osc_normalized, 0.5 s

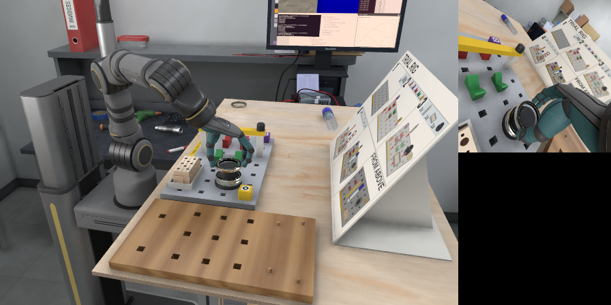R 410 -212 68, 1 1 -100, 94 35 1, 54, tips 13 7 105, 18 74 105, 4 73 106. Base. Camera 578 -894 438, -21 87 -44, 97 23 -1

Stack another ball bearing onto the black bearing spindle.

[-0.003, 0.003, -0.090, 0.000, 0.000, 0.000, 0.04, 0.000, 0.000, 0.000, 0.000, 0.000, 0.000, 0.000, 0.000, 0.000, 0.000, 0.000, 0.000]
